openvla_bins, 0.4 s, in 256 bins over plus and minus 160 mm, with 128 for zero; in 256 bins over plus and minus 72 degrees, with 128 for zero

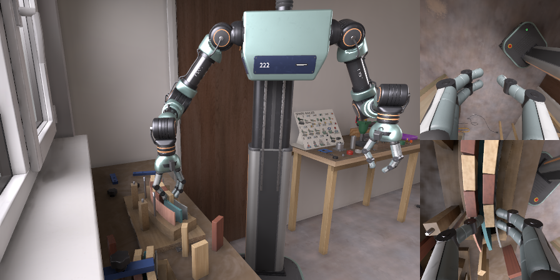R -139 187 908, 3 96 27, 85 -17 50, 22, tips 0 -20 146, 12 19 147, -12 19 147. L 568 86 873, 0 97 25, -61 -20 77, 23, tips 0 21 145, 12 -19 146, -12 -19 146. Base. Camera 1320, -1 -97 -25

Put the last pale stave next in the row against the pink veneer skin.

129 110 120 128 131 129 59 128 124 128 128 131 128 128 131 128 128 128 128 128 128 128 49 128 128 128 128 128 128 128 128 128 128 128 128
